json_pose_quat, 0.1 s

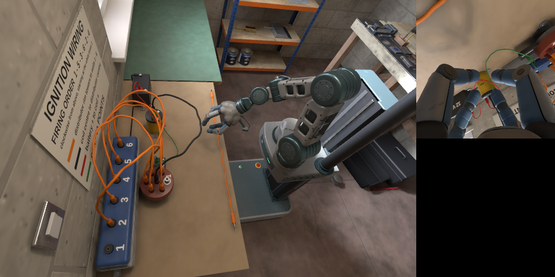R 447 -68 967, 69 -2 -72, 72 12 68, 34, tips 0 -27 157, 26 0 158, 0 26 157, -26 0 157. Base. Camera 638 478 1715, -20 -53 -83, -98 15 14
{"arm": {"position": [0.447, -0.068, 0.967], "rotation": [0.285, 0.618, 0.693, 0.238], "gripper": 0.034, "thumb": [0.000, -0.027, 0.157], "index": [0.026, 0.000, 0.158], "middle": [0.000, 0.026, 0.157], "ring": [-0.026, 0.000, 0.157]}, "base": [0.000, 0.000, 0.000]}

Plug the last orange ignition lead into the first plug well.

{"arm": {"position": [0.426, -0.014, 0.955], "rotation": [0.210, 0.697, 0.653, 0.210], "gripper": 0.035, "index": [0.027, 0.000, 0.157], "middle": [0.000, 0.027, 0.157]}}
